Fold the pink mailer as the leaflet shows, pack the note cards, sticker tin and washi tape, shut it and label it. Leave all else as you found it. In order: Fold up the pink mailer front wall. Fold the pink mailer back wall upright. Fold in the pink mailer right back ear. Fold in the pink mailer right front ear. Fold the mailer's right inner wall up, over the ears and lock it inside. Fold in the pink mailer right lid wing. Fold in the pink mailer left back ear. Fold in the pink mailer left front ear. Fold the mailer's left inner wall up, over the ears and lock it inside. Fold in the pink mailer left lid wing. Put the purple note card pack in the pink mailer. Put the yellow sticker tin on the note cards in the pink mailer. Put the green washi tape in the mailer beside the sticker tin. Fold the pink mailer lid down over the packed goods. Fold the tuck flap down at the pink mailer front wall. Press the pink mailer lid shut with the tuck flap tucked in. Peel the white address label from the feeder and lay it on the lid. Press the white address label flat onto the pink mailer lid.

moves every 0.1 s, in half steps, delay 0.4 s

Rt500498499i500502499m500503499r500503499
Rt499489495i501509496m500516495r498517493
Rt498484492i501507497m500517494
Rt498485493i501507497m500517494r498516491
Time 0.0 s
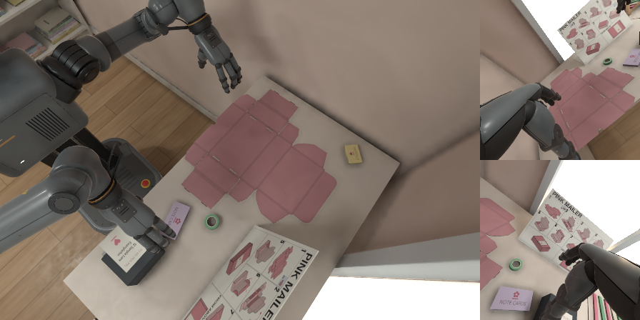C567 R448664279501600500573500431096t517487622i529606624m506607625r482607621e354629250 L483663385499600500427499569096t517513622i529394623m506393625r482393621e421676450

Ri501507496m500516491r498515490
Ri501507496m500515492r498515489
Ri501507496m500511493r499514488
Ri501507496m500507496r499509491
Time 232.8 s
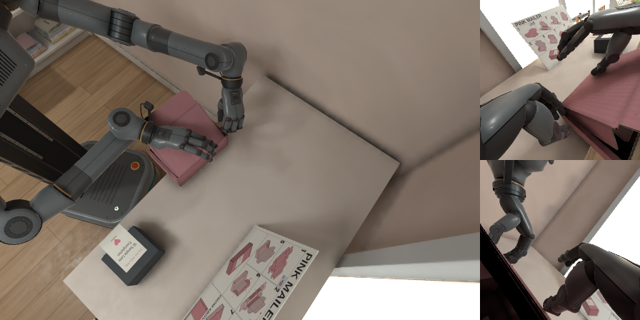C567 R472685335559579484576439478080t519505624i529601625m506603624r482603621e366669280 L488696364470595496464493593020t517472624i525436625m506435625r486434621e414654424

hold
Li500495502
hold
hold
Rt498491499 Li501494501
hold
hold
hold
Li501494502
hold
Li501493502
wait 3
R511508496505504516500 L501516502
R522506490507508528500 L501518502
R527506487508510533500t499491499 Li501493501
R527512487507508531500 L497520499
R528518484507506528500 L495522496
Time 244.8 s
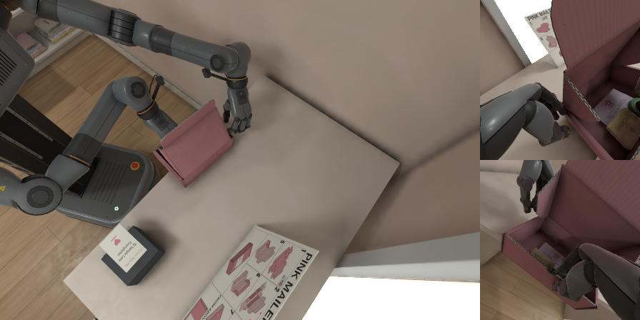C567 R450704353497600507575507434000t517537623i524551624m506551624r487550621e378663294 L494696363470595492452492588020t517472624i525436625m506435625r486434621e416652420

R530502468500486500500 L518514494503488501500
R528502469500486500500 L518514494503488501500
R529504471500486500500 L516514495503490501500
R529504471500486500500 L516514495501490502500
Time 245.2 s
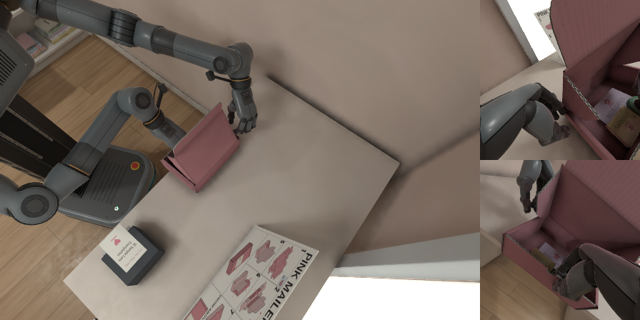C567 R456704347496600507581507442000t517537623i524551624m506551624r487549621e378662288 L499696362472595490445493583021t517472624i525434625m506435625r486434621e417651418

R529504471500486500500 L515514494501490502500
R529504474500488500500 L515514494503490501500
R527504475500490500500i499485493 L512514493503490501500
R524504477500490500500e506486483 L510514494503492501500
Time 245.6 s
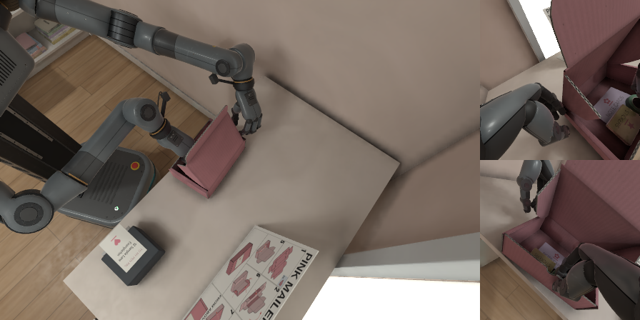C567 R461704340496600506587507452000t517537623i524551624m506551624r487549621e378660284 L502696361473595487438493578020t517472624i525435625m506435625r486434621e418649416

R521504481500490500500 L509514495503492501500
R519504484500492500500 L507514496504494502500
R512504488
L501512497501498502500
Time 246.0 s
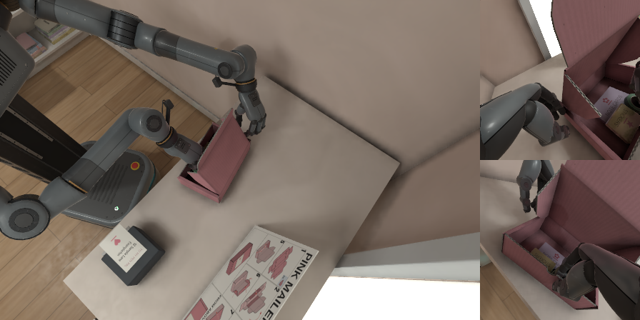C567 R466704335495600506591507460000t517537623i524551624m506551624r487549621e379657280 L505696359474595485433493574021t517472624i525434625m506435625r486434621e419648414

hold
R503504501
hold
L499508498
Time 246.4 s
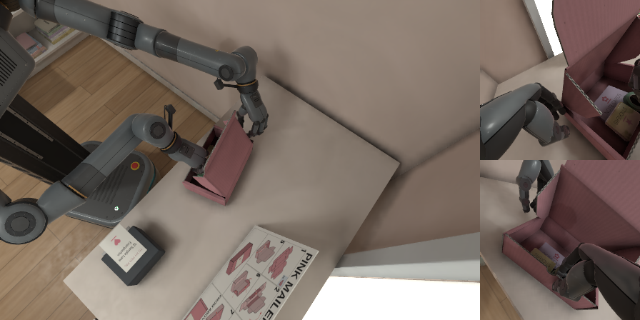C567 R468704333495600506593507463000t517537623i524551624m506551624r487549621e379656278 L507696359474595485430492571021t517472624i525434625m506435625r486434621e419648413

L499504498
L497504495
L495506491i500498500
L495510491
L494516494
hold
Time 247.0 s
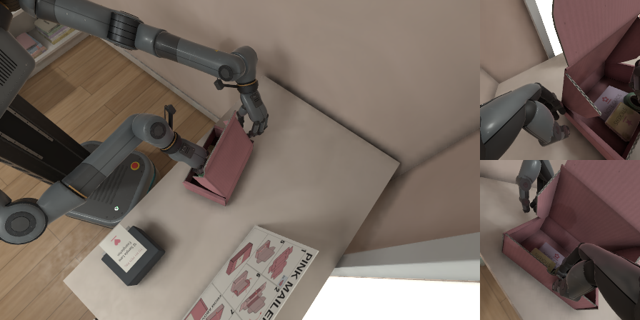C567 R468704333495600505593507463000t517537623i524551624m506551624r487549621e379656278 L507696359474595485430492571021t517472624i525433625m506435625r486434621e419648413

Li500498501
hold
hold
Rt505528487i499485494m500495498 L494516497i500498501
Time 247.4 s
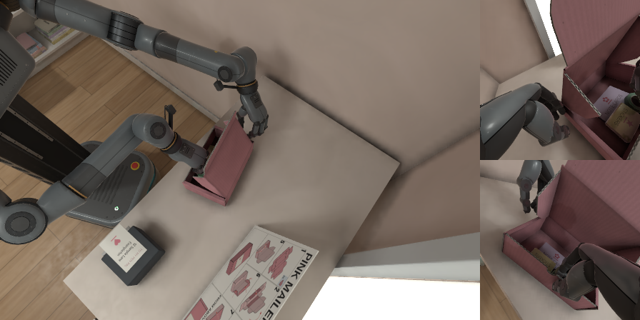C567 R468704333495600505593507463000t517537623i524551624m506551624r487549621e379656278 L507697358475596485430493571021t517472624i525434625m506435625r486434621e419648413

L494518497
L494520497
L494522497
hold
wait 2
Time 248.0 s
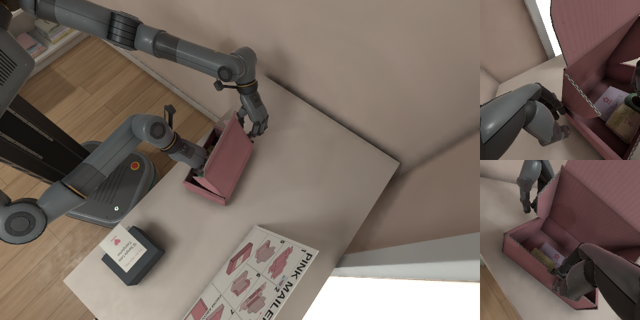C567 R468704333495600505593506463000t517537623i524551625m506551624r487549621e379656278 L507697358475596484430493571020t517472624i525435625m506435625r486434621e419648413

hold
hold
Li500496501
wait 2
R501502502t502515495i499492497m500497499r500498499
R500500500t500499500i500499500m500499500r500499500 L492522498i500495501
Ri500501500m500501500r500501500
Rt500499500i500501500m500502500r500502500 L492522498
Rt500499500i500503500m500503500r500503500
Rt500498499i501507501r500503500
Rt500493499i501515500m500510500r499511500 Li500494502
Rt500487500i502521498m500514500r499515500
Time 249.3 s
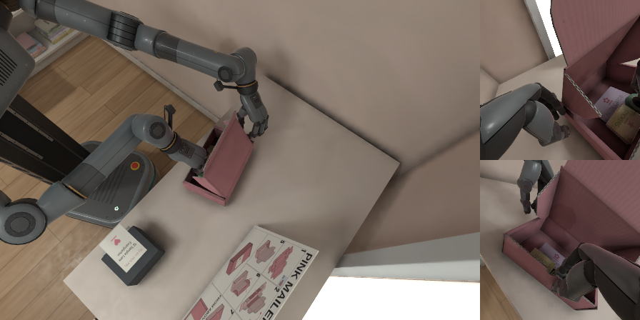C567 R468704333495600506593507463001t517535624i524552625m506552625r487550621e379656278 L507697358475596484430494571020t517472624i525436624m506435625r486434621e419648413

Rt500484500i502519498m500514499r498518500
Rt500487500i501515499m500516500r499511500
Rt500493500i501507500r499511500 Li501493502
Rt500498500
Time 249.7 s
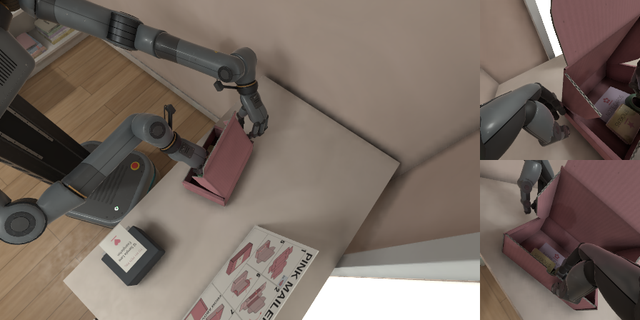C567 R468704333495600505593507463013t517530623i525560626m506559624r486558621e379656278 L507697358475596484430494571020t517472624i525436624m506435625r486434621e419648413

hold
hold
hold
hold
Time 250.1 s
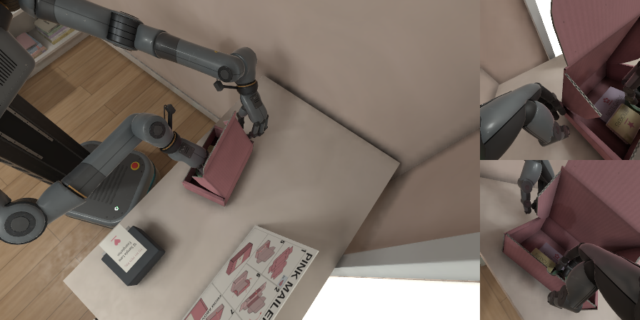C567 R468704333495600505593507463045t517515623i526577624m506577624r485575621e379656278 L507697358475596484430494571020t517472624i525435624m506435625r486434621e419648413

hold
Li501492502
R502500496
R501502497
R494504494498502501500
R488508491497502502500
R485508490497502502500
R485508490497502502500
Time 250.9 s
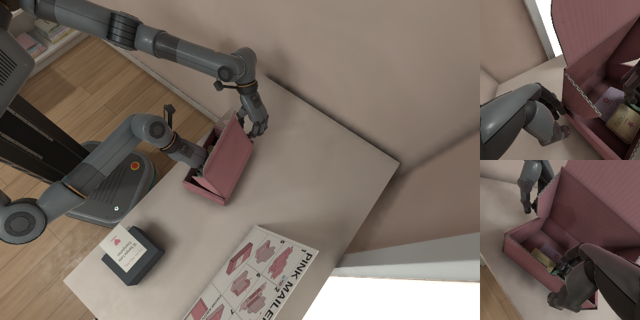C567 R468704333495600505593507463045t517516623i526577624m506578624r485578621e379656278 L507697358475596484430494571020t517472624i525435625m506435625r486434621e419648413

Li501491502
hold
hold
R502506499
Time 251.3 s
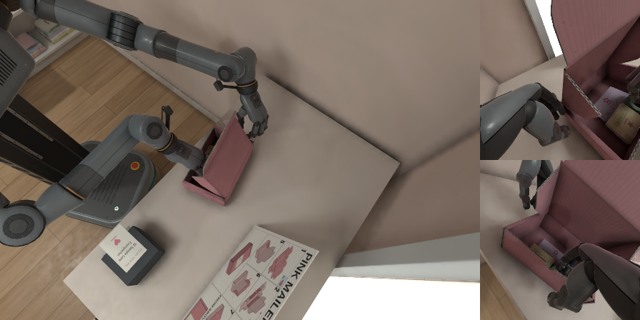C567 R465705331494600503592506461045t517516623i526577624m506578624r485578621e378657277 L507697358475596484430494571020t517472624i525435625m506435625r486434621e419648413

R501510497
R502512499
R503514498
R502514499
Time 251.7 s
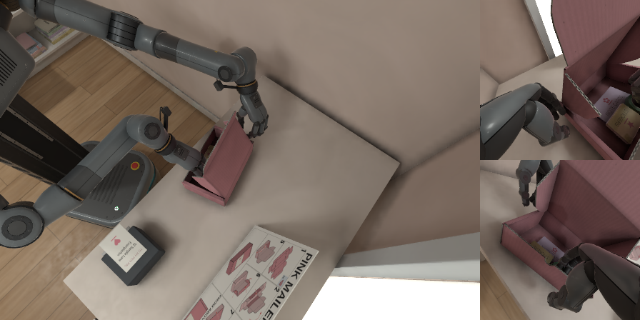C567 R464705331494600503592507461045t517516623i526577624m506578624r485578621e377657276 L507697358475596484430494571020t517472624i525435625m506435625r486434621e419648413

R502514499
R502514499 Li501491502
R502502499
Li501491502
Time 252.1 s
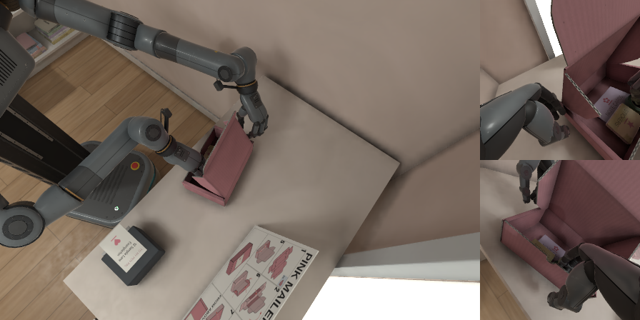C567 R464708331494600503592507461045t517516623i526577624m506577624r485578621e377658277 L507697358475595484430494571021t517472624i525435625m506435625r486434621e419648413

hold
R503502498
Rm500501501
hold
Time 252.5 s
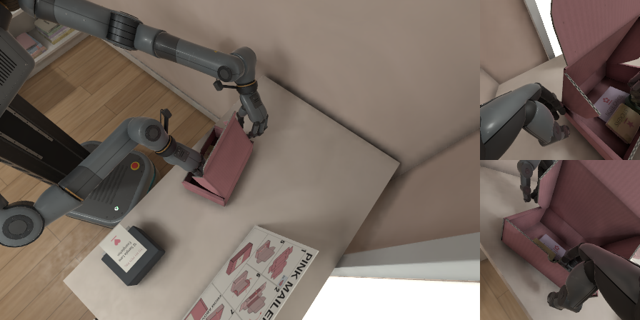C567 R464708331494600503592506461045t517516623i526577624m506577624r485578621e377658277 L507697358475596484430494571021t517472624i525435625m506435625r486434621e419648413

Rm500502501
hold
R503506498
R508506498
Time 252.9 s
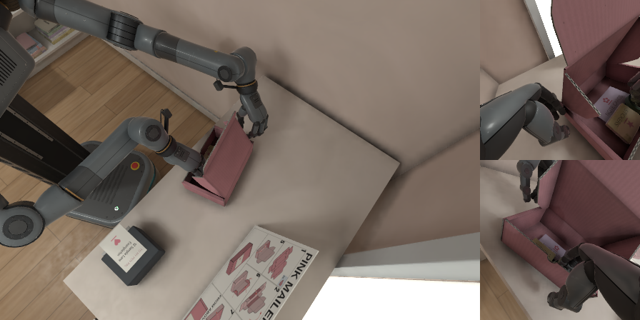C567 R464708331494600503592507461045t517516623i526577624m506577625r485578621e377658277 L507697358475596484430494571021t517472624i525435625m506435625r486434621e419648413

R513506495
R517504493
R517504490m500504500
R518504492
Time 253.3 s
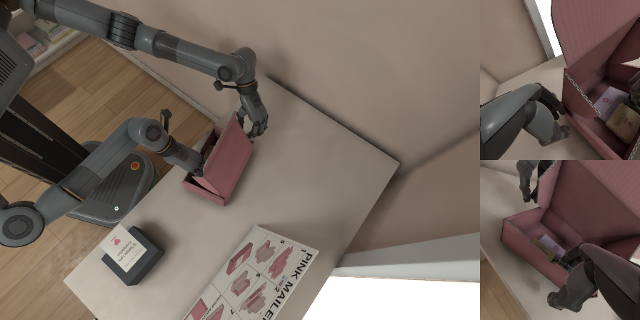C567 R464708331494600503592506461044t517516623i526577624m506576625r485578621e377658277 L507696358475596484430494571021t517472624i525434625m506435625r486434621e419648413

R518504492
R515504494m500503501
Rm500503501
hold
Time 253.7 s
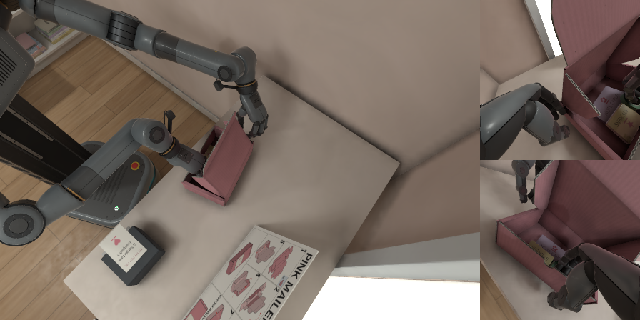C567 R467708329494600503592507461045t517516623i526577624m506577624r485578621e378657278 L507696358475596484430494571021t517472624i525435625m506435625r486434621e419648413

Li501491501
R503502498m500503501
R503496505
R505484516
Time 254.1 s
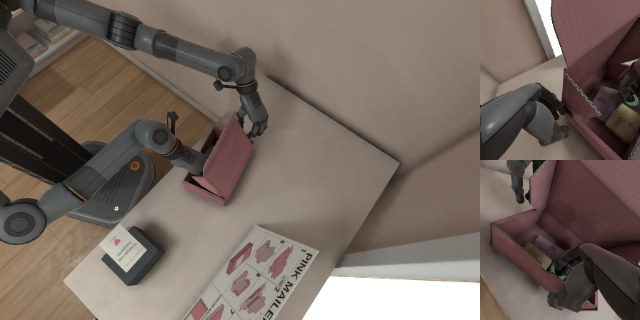C567 R469708328494600503592506461045t517516623i526577624m506578624r485578621e379657278 L507696358475596484430494571021t517472624i525435625m506435625r486434621e419648413

R507482531501502502500m500499500
R509492546
R507500556m500498499
R508500558
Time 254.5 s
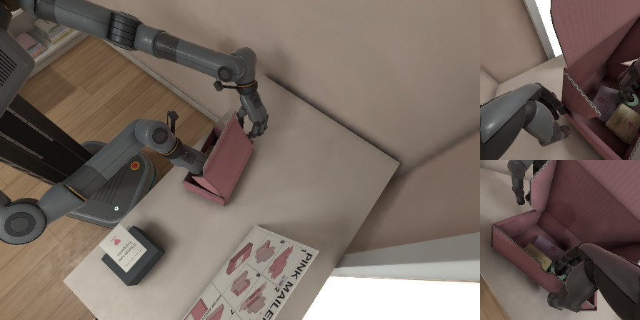C567 R469706330494600503592507461046t517516623i526577624m506580625r485578621e379656279 L507697358475595484430493571021t517472624i525435624m506435625r486434621e419648413

R507508544m500499500 Li501491503
R506520529
R504520514
hold
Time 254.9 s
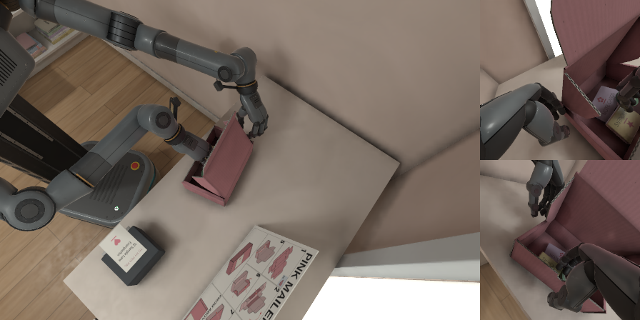C567 R470704341493600503591507460045t517516623i526577624m506578624r485578621e383656288 L507697358475595484430493571021t517472624i525434624m506435625r486434621e419648413

hold
hold
R502504499 L495522499
R502508499 Li501490501
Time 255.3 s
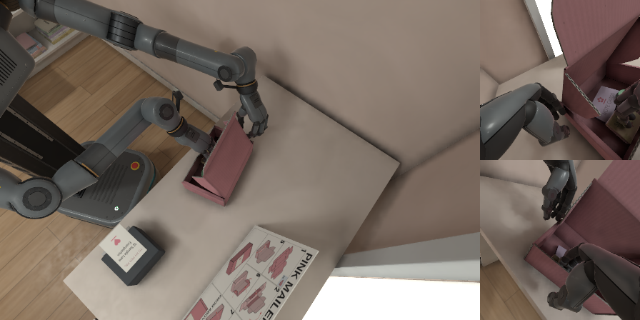C567 R470707346493600503592507460045t517516623i526577624m506578625r485578621e384656292 L507696358475595484430494571021t517472624i525435625m506435625r486434621e419648413

R503510498
R504512500
R502502499i500501501
hold
Li501492502
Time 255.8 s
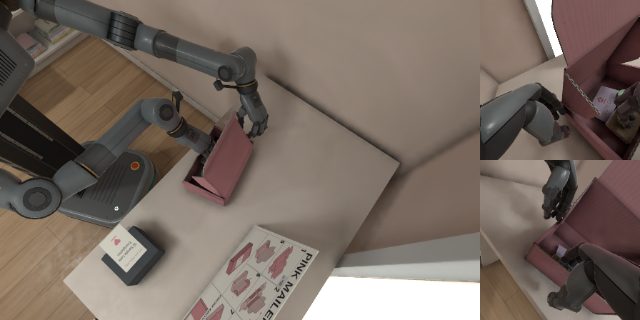C567 R470708346493600503592507460045t517516623i526577624m506578625r485578621e384656292 L507697358475595484430493571021t517472624i525434625m506435625r486434621e419648413

hold
hold
hold
Li501492502
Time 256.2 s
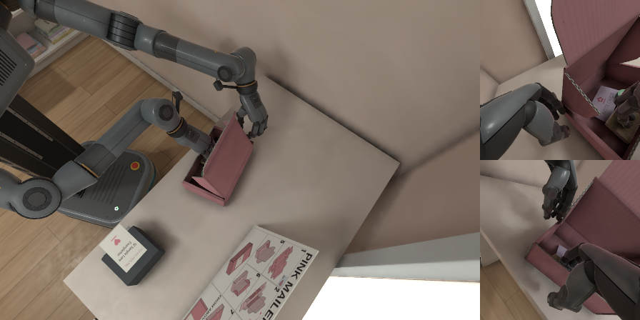C567 R470708346494600503592507460045t517516623i526577625m506577625r485578621e384657292 L507697358475595484430493571021t517472624i525434625m506435625r486434621e419648413

R504506500
R506506499
R511506498i500501500
R516506495i500502500 Li501493501
R518504494
R519504493i500504500
R519504496
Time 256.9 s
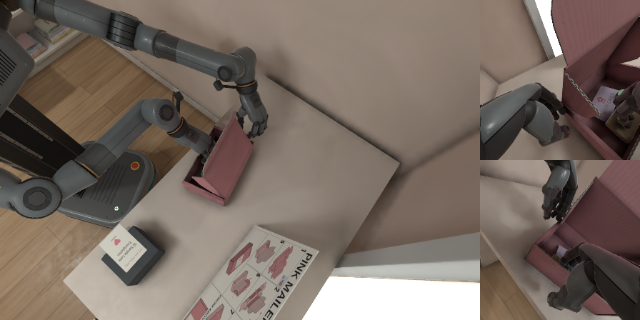C567 R471708345494600503592507460044t517516623i526575625m506577625r485578621e384656292 L507696358475595484430493571021t517472624i525434625m506435625r486434621e419648413

R516504495i500504500
Ri500504500
R506506499i500504500 Li501494502
Ri500504500
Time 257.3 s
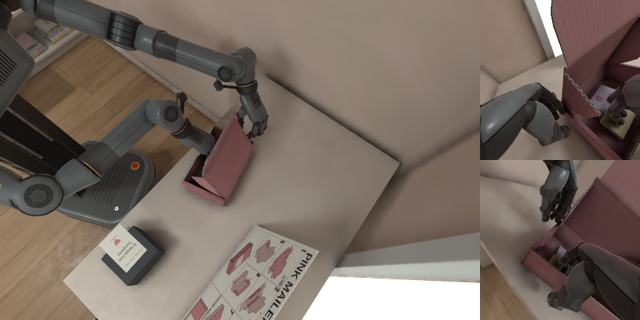C567 R474708345493600503592507460044t517516623i526576624m506577625r485578621e385655294 L507697358475595484430493571021t517472624i525434625m506435625r486434621e419648413

L496522498
Ri500505501
hold
R502496499
R502472499 L495520499
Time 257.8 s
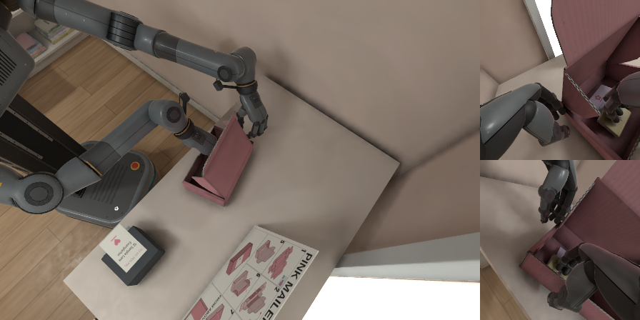C567 R475708344494600503592507460045t517516623i526577624m506577625r485578621e386655294 L507696358475595484430493571021t517472624i525435625m506435625r486434621e419648413

R499444498i500501500 L495514499
R493424500i500497500 L496504500
R486414496499498498500 L493496500i501493501
R482406490498492492500e503482461 L492494498
R481402483498488485500e498480450 L491496501501500502500i500499500
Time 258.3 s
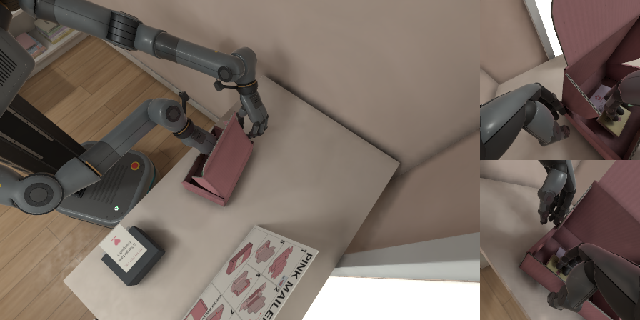C567 R475703344493600503592507460047t517516623i527581625m506577625r485578621e386653293 L507696358475595484430493571021t517472624i525435625m506435625r486434621e419648413

R482400481499486482500 L489498502499502503500i500502499
R492400479499488482500 L489500502i500505499
R507402477499488482500 L494504501i500505499
R522404473499488482500 L498508501
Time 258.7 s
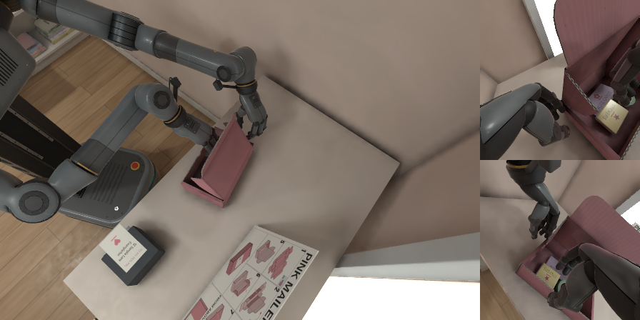C567 R472684343498600502593502464045t517516623i526578625m506577625r485578621e387650285 L505696358473595485430491571024t517472624i526428626m506435625r486434621e419650414

R532408472499490482500e508462474 L498510501i500502500
R544420467500494484500 L499508498i500501500
R564444462499496491500 L498508501
R581468457498498497500 L498510501i500501500
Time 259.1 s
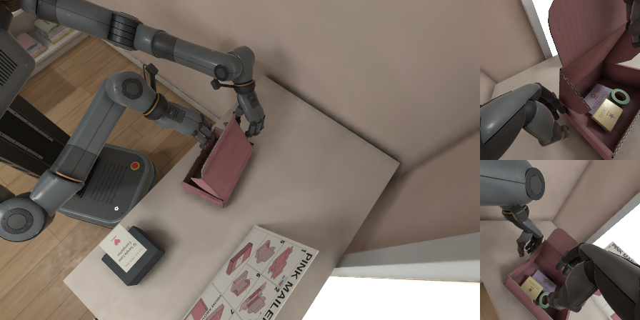C567 R472661338512599502596489473045t517516623i526578625m506577625r485578621e386645277 L504696358472595485431491572022t517472623i525433625m506435625r486434621e418650415

R592486455497502499500
R582498461 L498508501501500502500
R543502479
R511502496
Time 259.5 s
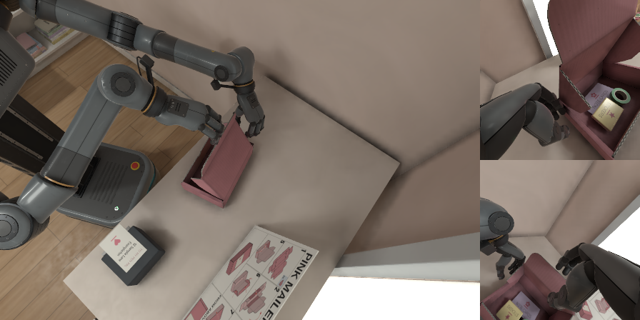C567 R484646330521598502595480478045t517516623i526578625m506577625r485578621e390637276 L504696358473595485431492572021t517472624i525434625m506435625r486434621e418650415

hold
hold
hold
hold
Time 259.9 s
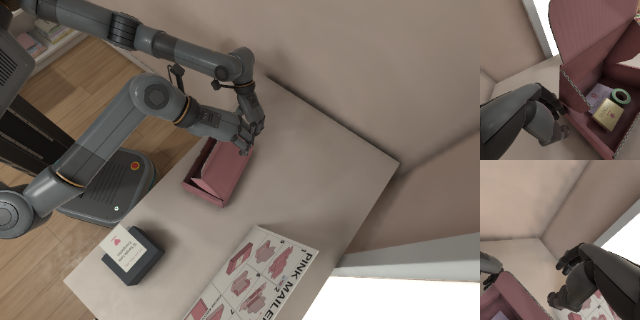C567 R497645324521598501595480477045t517516623i526578625m506578625r485578621e393633279 L504697358472595484431492572020t517472624i525435625m506435625r486434621e418650415

hold
hold
R511500496t500496500i500504500m500505500r500504500 L498506501i500500499
R524500490t500490500i501510500m500510500r499510500 L498504501
R530500487500502500500t500485500i501514500m500515500r499515500 L498500501
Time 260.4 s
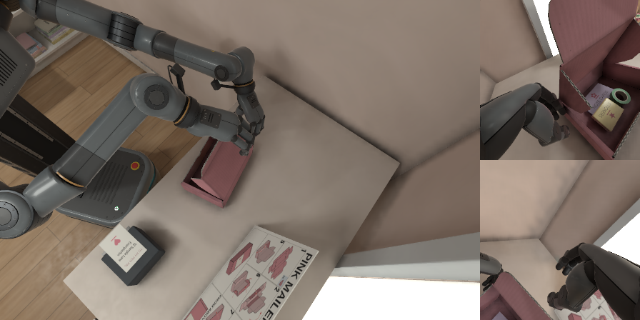C567 R497645324522598501595479477045t517516623i526578625m506578625r485578621e393633279 L504697358473595484431492572021t517472624i525435625m506435625r486434621e418650415

R529500486t500483500i502516500m500517500r499516500e509482507 L500496500i500499500
R527498487t500484499i501512500m500516499r499513499 L500494500
R525500488499500498500r499510499 L499492498i500500501
R518516492i500505500m500505500 L498496497
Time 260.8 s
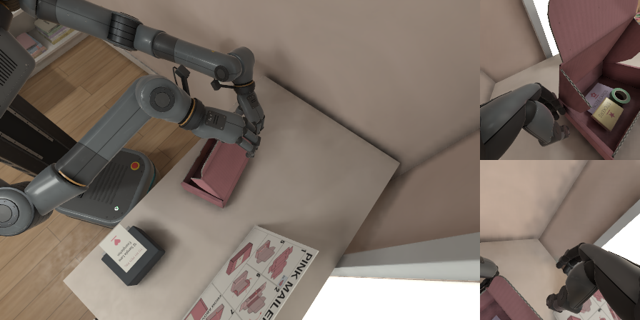C567 R501645322521598500595479476064t517507623i527588625m506587625r484588622e394631281 L504697358472595485431491572021t517472624i525435624m506435625r486434621e418651415

R509532495r500503500 L497500495
R499540498 L497504495
R490540503 L499508498
R485540506 L498508501
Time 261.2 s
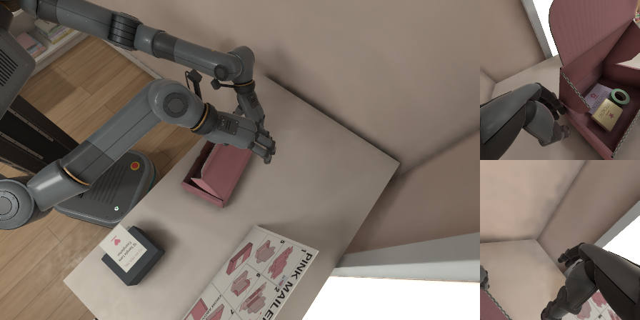C567 R507646319522598500595479476094t516491623i529601625m506603624r482602621e396629283 L503696358472595485431491572021t517472624i525434625m506435625r486434621e418651415

R486536508 L498512501
R493522504 Li500499500
R498508501
hold
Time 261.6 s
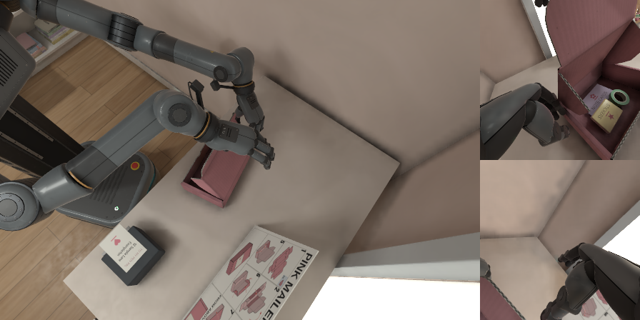C567 R505655320522598500595479476095t516491622i529601625m506604625r482603621e394634282 L503696357472595485431491572020t517472624i525435625m506435625r486434621e418651415

hold
Li500498501
Li500497501
R502500499
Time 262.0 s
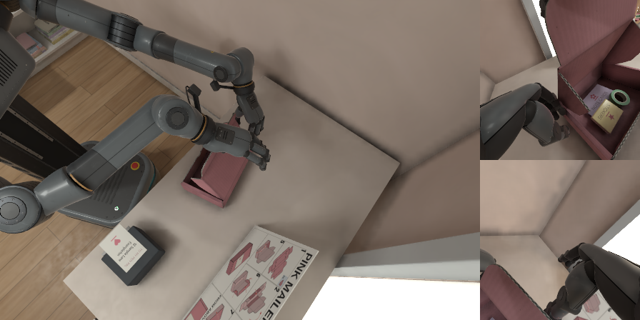C567 R504657320522598500595479476095t516491622i529601625m506604625r482603621e393636282 L503696357473595484431492572020t517472624i525436624m506435625r486434621e418651415

hold
R502500499
Li500497501
Li500496501
hold
L498514501
L498516501
L499518503
Li500495502
L498520504
R504502500
Li501494502
L497522502i501493501
hold
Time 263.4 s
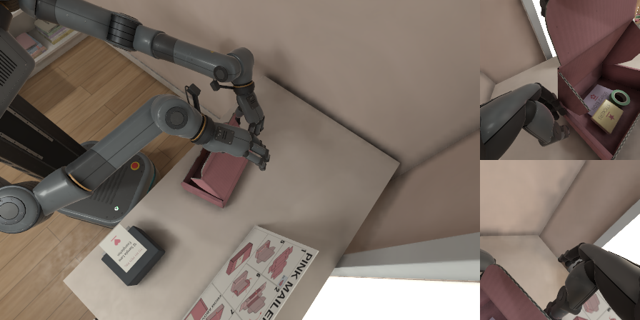C567 R504657320522598500595479476095t516491622i529601625m506604625r482603621e393635282 L503696357473595484431493572020t517472624i525436624m506435625r486434621e418651415

hold
Li501493502
hold
Li501492502
R491504505499502498500
R470508516499502494500
R455516522497502490500 Li501492502
R451524524496504489500e475532477
R453530523495506487500 Li501492502
